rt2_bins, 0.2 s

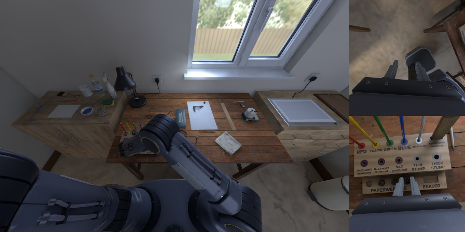R 387 232 51, 46 0 -89, 0 -100 0, 17. L 30 471 283, 0 0 -100, 76 -64 0, 47. Base. Head 0 50. Camera 48 3 779, 64 0 -77, 0 -100 0

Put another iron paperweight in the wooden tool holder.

0 127 128 121 128 112 128 255 128 128 128 128 128 128 146 128 128 128 128 128
